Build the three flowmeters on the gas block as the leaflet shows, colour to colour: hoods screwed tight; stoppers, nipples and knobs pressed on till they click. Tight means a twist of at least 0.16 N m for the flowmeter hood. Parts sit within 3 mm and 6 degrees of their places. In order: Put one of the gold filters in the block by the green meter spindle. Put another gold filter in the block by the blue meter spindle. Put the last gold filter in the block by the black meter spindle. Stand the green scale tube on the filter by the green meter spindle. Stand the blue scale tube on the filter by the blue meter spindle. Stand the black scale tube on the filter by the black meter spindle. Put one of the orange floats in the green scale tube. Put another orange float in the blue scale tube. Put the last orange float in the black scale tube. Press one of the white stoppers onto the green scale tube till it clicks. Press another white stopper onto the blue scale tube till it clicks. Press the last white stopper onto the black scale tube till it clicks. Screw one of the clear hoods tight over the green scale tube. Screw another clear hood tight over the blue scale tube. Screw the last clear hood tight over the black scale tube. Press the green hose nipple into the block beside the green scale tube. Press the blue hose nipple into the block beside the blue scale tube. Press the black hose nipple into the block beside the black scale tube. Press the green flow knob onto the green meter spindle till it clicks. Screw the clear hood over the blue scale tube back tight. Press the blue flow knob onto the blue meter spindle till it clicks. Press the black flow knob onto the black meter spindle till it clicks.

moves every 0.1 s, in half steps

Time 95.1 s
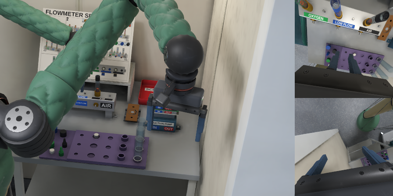C532 R526678491500600500404500529110e497630610 L447771677500600500600500492029e328664682

L556578448e586558502
L553580449e585562499
L551576453e580562496
L549576452e577560492
L545574456e574562490
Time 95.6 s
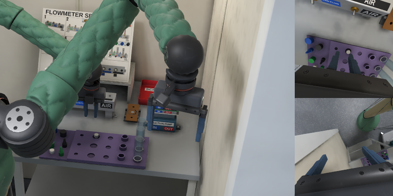C532 R526678491500600500404500529110e497630610 L462793664500600500600500492029e349677681

L539568462500500500500e565562490
L527554476e548554492
L512538486e528538495
L501518494
L497504496
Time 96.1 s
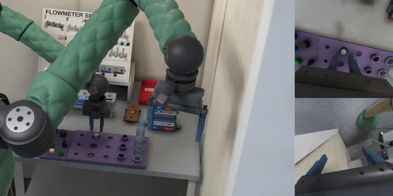C532 R527678491500600500404500529110e496630610 L467804659500600500600500492029e358686679

hold
hold
L498514499
L498532499
L498536499
